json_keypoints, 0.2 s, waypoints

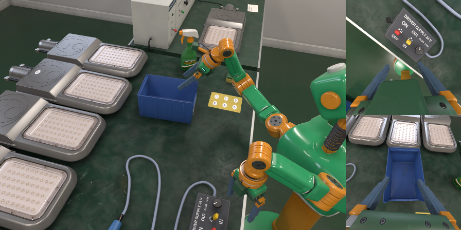R 258 -534 183, 44 -45 -77, -71 -70 1, 80. L 380 -9 134, 0 0 -100, 0 -100 0, 80. Camera 765 233 878, -37 -61 -70, -87 49 3
{"right": {"points": [204.6, -479.6, 276.2, 293.2, -498.5, 183.0, 222.3, -569.0, 183.5]}, "left": {"points": [380.4, -9.4, 254.4, 380.4, -59.3, 134.3, 380.1, 40.7, 134.4]}}

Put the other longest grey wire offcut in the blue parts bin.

{"done": true}
